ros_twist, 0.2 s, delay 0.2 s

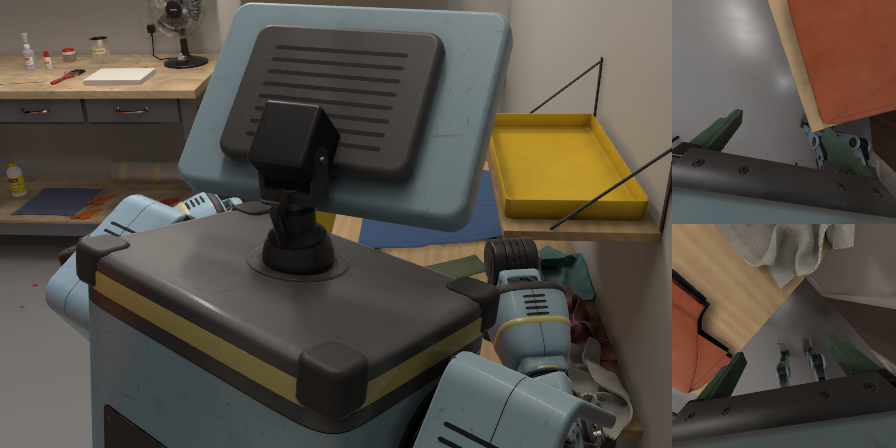R 499 5 951, 0 0 -100, 0 -100 0, 110. L 394 447 957, 0 0 -100, 0 -100 0, 110. Base. Camera -405 -435 1717, 67 59 -45, 65 -76 -4

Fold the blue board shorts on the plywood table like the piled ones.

right_twist: {linear: {x: 0.000, y: 0.000, z: 0.000}, angular: {x: 0.00, y: 0.00, z: 0.00}}
right_gripper: {position: 0.110}
left_twist: {linear: {x: 0.000, y: 0.000, z: 0.000}, angular: {x: 0.00, y: 0.00, z: 0.00}}
left_gripper: {position: 0.110}
cmd_vel: {linear: {x: -0.044, y: 0.169}, angular: {z: -0.10}}
